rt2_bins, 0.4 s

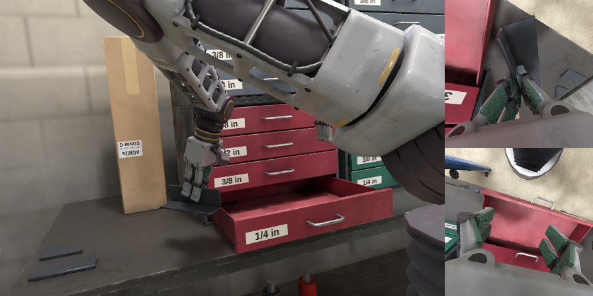R 492 12 234, 5 -1 -100, 0 100 -1, 96. L 593 398 124, 28 24 -93, -65 76 0, 5. Camera -145 557 329, 94 -31 -13, -33 -94 -8

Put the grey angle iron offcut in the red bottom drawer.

0 81 114 77 128 87 128 187 128 52 129 128 128 127 255
